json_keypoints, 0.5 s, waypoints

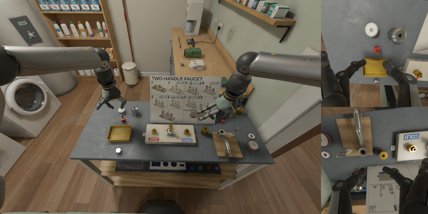R 542 -299 160, 0 0 -100, 2 100 0, 38, tips 0 -29 145, 23 103 129, 0 27 146, -23 103 129. L 625 264 143, 1 0 -100, 0 -100 0, 39, tips 0 29 145, 23 -103 129, 0 -28 147, -23 -103 129. Base. Head 1 47. Camera 133 0 683, 67 1 -74, 2 -100 0
{"right": {"points": [542.8, -299.4, 279.8, 542.0, -327.9, 159.7, 543.0, -270.2, 159.9], "thumb": [0.0, -28.6, 145.0], "index": [23.0, 103.0, 128.8], "middle": [0.0, 26.9, 146.2], "ring": [-23.0, 102.6, 129.2]}, "left": {"points": [623.6, 264.4, 262.7, 625.0, 234.9, 142.8, 624.9, 293.4, 142.7], "thumb": [0.0, 28.6, 144.8], "index": [23.0, -102.8, 128.9], "middle": [0.0, -27.6, 147.0], "ring": [-23.0, -102.8, 128.9]}, "base": [0.0, 0.0, 0.000], "head": [0.017, 0.827]}

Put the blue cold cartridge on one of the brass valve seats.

{"right": {"points": [547.3, -297.5, 278.1, 546.0, -326.0, 158.0, 547.0, -268.3, 158.1], "thumb": [0.0, -28.1, 144.6], "index": [23.0, 102.3, 129.0], "middle": [0.0, 27.2, 146.3], "ring": [-23.0, 102.0, 129.4]}, "left": {"points": [627.5, 266.0, 259.6, 629.0, 236.6, 139.7, 628.8, 294.8, 139.6], "thumb": [0.0, 28.3, 145.6], "index": [23.0, -102.6, 129.7], "middle": [0.0, -27.7, 147.0], "ring": [-23.0, -102.6, 129.7]}, "base": [44.5, -2.0, 0.160]}
